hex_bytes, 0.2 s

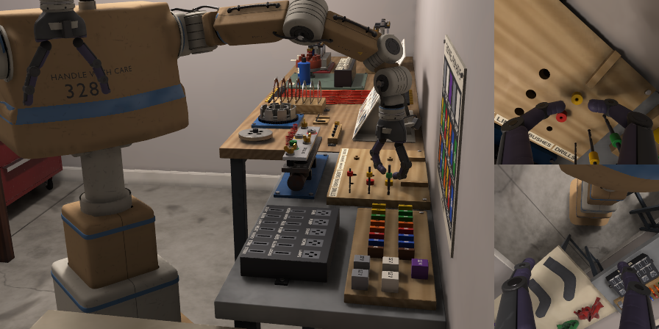R -340 227 1161, 0 100 0, 82 0 57, 126, tips 0 -74 146, 0 74 147. L 329 522 1461, 0 100 0, 46 0 -89, 31, tips 0 24 130, 0 -23 130. Base. Camera 1403, -1 31 95, 100 3 0

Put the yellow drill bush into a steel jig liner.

8008008008008008000008008008008008008007EE7FB803800800800C04800800800800800800800800800
